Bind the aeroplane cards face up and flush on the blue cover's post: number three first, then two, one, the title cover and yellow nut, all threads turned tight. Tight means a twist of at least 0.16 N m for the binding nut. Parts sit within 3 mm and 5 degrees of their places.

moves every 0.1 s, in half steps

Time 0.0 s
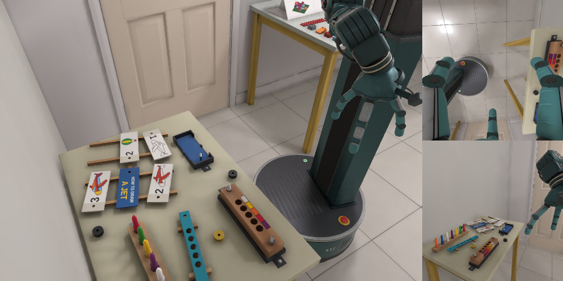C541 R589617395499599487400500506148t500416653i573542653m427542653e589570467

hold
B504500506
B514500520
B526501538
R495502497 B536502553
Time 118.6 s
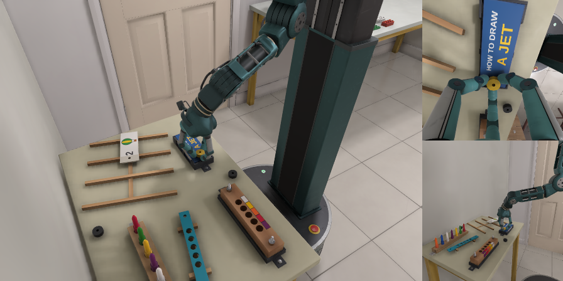C541 R491658420500600500600500503019t500484652i517510652m485508652e551578467

R501500498500594500500
R499500497500604500500m519490489
R498502499500608500500m519490489
R500502500500608500500
R501500498500608500500
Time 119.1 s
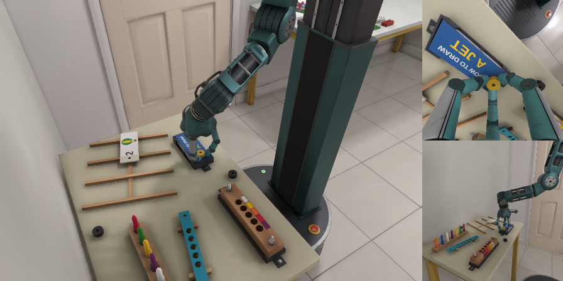C541 R491658420499600500557500418019t500483652i517510652m485508652e541576455

R501500498500608500500
R501502498498610499500
R501502498499608497500
R499500497499608497500
R499500497498608499500
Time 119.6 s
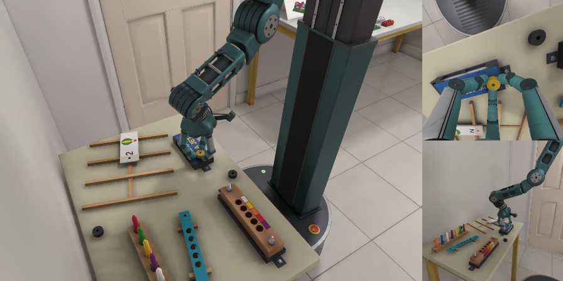C541 R491658420500600500460500409019t500483652i517510652m485508652e528571445

R499502497500608500500
R499502497500608500500
R499502497498610499500
R497502496497608501500
R497502496497608501500m519490489
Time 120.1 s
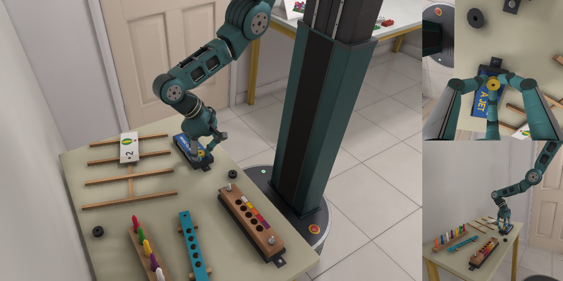C541 R492658420500600501401500487019t500483652i516509652m485509652e523570448

R497502496497608501500m519491489
R496502498499608502500m519491489
R496502498499610502500m519491489
R495502497499608502500m519491489
R495502497499608502500m519491489
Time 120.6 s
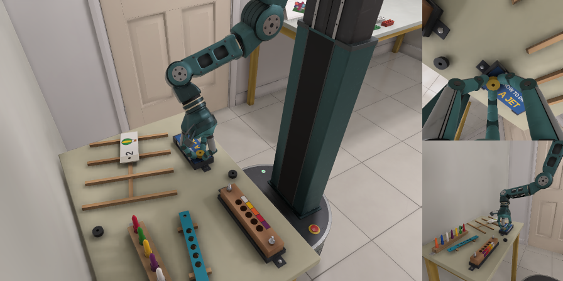C541 R492658420501600501437500577019t500483652i516509652m485509652e534575459

R496502500499610502500m519491489
R496502500498610504500m519491489
R496502500498610504500m519491489
R496502500499606502500m520491489
R497502501501594503500m520491489
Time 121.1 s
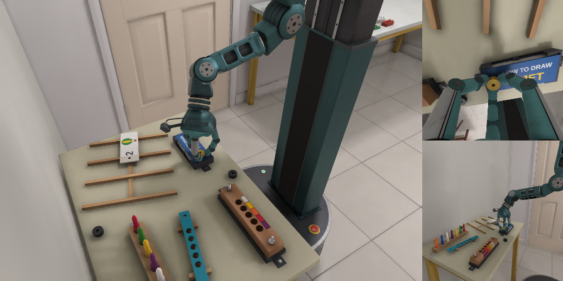C541 R492658420501600500532499595019t500483652i516510652m485509652e549578466

R497502501501582503500t500513494i483490491m518491491
R497502501499566502500t500506497i492495496m508496496
R498502499498548504500t500499500i499500500m499500500
R498502499501518503500i501500500
R498502499502484501500t500498500i501501500m499501500
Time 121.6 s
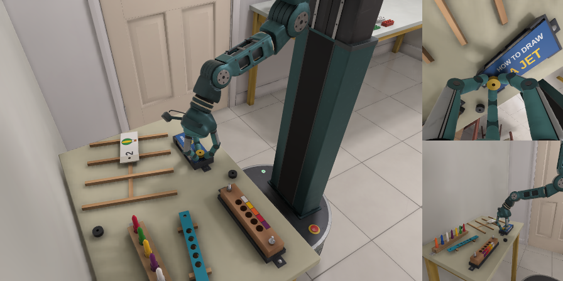C541 R492658420501600500566500575022t500482652i518510652m484509652e553578469

R499502502502456501500t500498500i502501500m498501500
R499500502500434500500t500496500i503502500m496502500
R497500501499416502500t500493500i505503500m493504500
R496500500499400502500t500493500i505503500m495503500
R498498499500394500500m496502500
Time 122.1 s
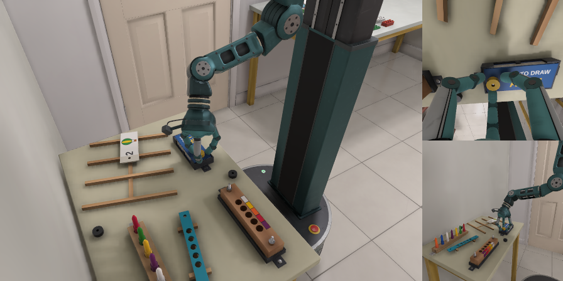C541 R491658420500600500499500600035t500474652i523513652m478513652e548577466

R498498499500392500500t500499500i501501500
R498500499500392500500i499499500
R497500501501392498500m501500500
R499500502501392498500
R500500500501392498500
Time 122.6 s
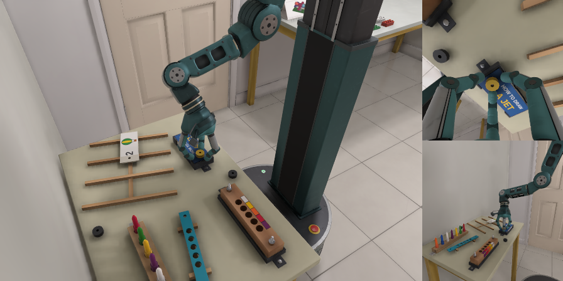C541 R491658420499600500414500551036t500474652i523513652m478513652e532575458

R500500500500392500500
R498498499500392500500
R501498498503394499500
R501500498503394499500
R501500498500394500500
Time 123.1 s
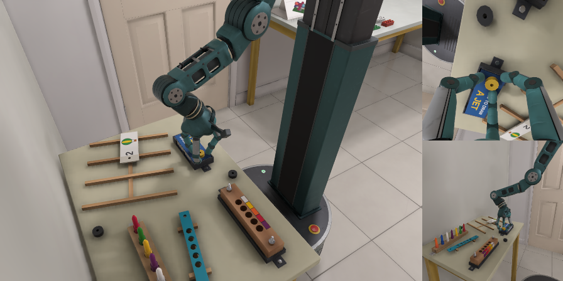C541 R491658420500600500408500462035t500474652i523513652m478513652e523570447

R500500500500392500500
R500500500500392500500
R500500500500392500500
R500500500500394500500
R500500500502394501500
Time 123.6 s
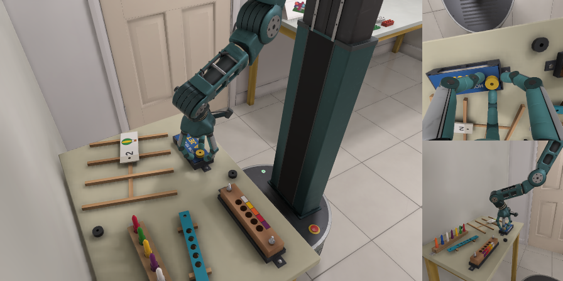C541 R491658420500600499495499400035t500474652i523513652m478513652e530572445

R502500501502392501500
R502500501500392500500
R502500501500394500500
R502500501499394502500
R502500501499394502500
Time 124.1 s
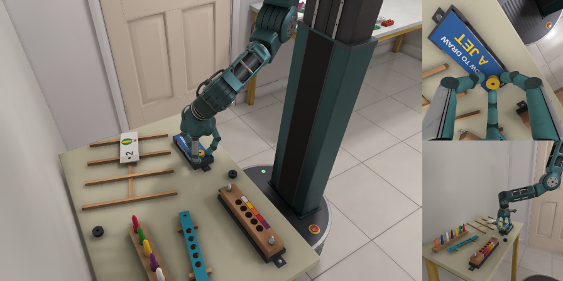C541 R491658420500600500583500444035t500474652i523513652m478513652e543576457

R502500501500392500500
R500502500500398500500
R500502500498408499500
R499502502497424501500t500504500i496498500m504498500
R499502502499444502500
